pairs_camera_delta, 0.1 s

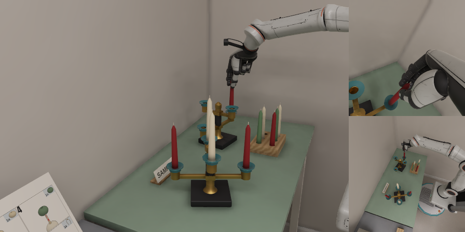R 267 -152 1464, -12 90 41, -2 -42 91, 5, tips 22 52 176, 34 77 178, 9 79 178, -15 61 79, -31 59 72. Base. Camera 627, -3 -94 -34

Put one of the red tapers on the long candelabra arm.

position x=+1 y=+15 z=+5 grip=-5 thumb thumb_x=+1 thumb_y=+13 thumb_z=-4 index index_x=-1 index_y=-5 index_z=-2 middle middle_x=-1 middle_y=-7 middle_z=-3 ring ring_x=+0 ring_y=+0 ring_z=-1 little little_x=+1 little_y=+0 little_z=+0 | base forward=+0 left=+0 turn_left=+0.0
